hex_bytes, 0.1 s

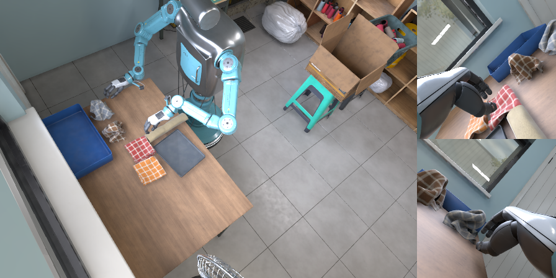R -388 1464 1058, -54 69 -48, -55 -72 -42, 22, tips 15 28 125, 21 65 126, 4 66 125. L -128 1387 804, -29 93 -23, 74 37 56, 20, tips 15 -29 124, 21 -64 126, 4 -64 125. Base. Camera 1505, 12 87 48, 99 -13 0

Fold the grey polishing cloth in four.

80F7EB8457D07C87F5C65800800800800800800800800800800800800800800800C95800800800800800800800800800800800800
